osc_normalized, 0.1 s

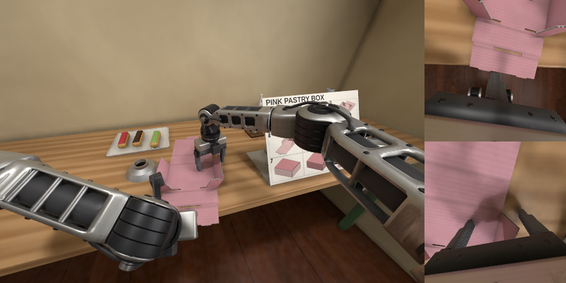R 555 -93 15, 0 0 -100, 33 -94 0, 97. L 318 33 35, 42 -8 -91, -11 -99 3, 0. Base. Camera 125 -17 413, 82 -16 -56, -19 -98 0

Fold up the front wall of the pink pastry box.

[0.000, 0.000, 0.000, 0.000, 0.000, 0.000, -0.77, -0.011, 0.002, -0.059, 0.011, -0.029, 0.002, 1.00, 0.000, 0.000, 0.000]
